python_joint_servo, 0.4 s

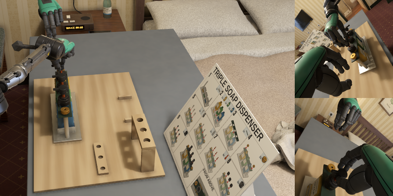R joints 129 32 -108 104 126 -27 -18, 494 99 178, 8 32 -94, 25 91 33, 16, tips 15 30 124, 24 60 125, 6 63 125, -10 44 56, -22 42 51. L joints 111 83 -82 100 139 -75 -63, 472 282 204, 12 -27 -95, -16 94 -29, 20, tips 15 -29 124, 24 -64 126, 6 -64 126, -10 -40 66, -22 -39 60. Torso joints 168. Base. Camera 483 -1174 902, 20 80 -56, 98 -22 4
right.servo_j([2.246, 0.557, -1.878, 1.809, 2.197, -0.471, -0.309])
right.gripper.move(0.016)
right.move_thumb(0.015, 0.030, 0.124)
right.move_index(0.024, 0.060, 0.125)
right.move_middle(0.006, 0.063, 0.125)
right.move_ring(-0.010, 0.044, 0.056)
right.move_little(-0.022, 0.042, 0.051)
left.servo_j([1.939, 1.445, -1.434, 1.752, 2.430, -1.312, -1.096])
left.gripper.move(0.020)
left.move_thumb(0.015, -0.029, 0.124)
left.move_index(0.024, -0.064, 0.126)
left.move_middle(0.006, -0.064, 0.126)
left.move_ring(-0.010, -0.040, 0.066)
left.move_little(-0.022, -0.039, 0.060)
torso.move(0.168)
base.move(0.000, 0.000, 0.000)

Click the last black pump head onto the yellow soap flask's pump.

right.servo_j([2.244, 0.557, -1.876, 1.807, 2.195, -0.473, -0.308])
right.gripper.move(0.002)
right.move_thumb(0.016, 0.049, 0.118)
right.move_index(0.022, 0.051, 0.121)
right.move_middle(0.006, 0.050, 0.120)
right.move_ring(-0.010, 0.044, 0.055)
right.move_little(-0.021, 0.041, 0.051)
left.servo_j([1.940, 1.444, -1.434, 1.751, 2.430, -1.313, -1.095])
left.gripper.move(0.021)
left.move_thumb(0.014, -0.029, 0.125)
left.move_little(-0.021, -0.039, 0.059)
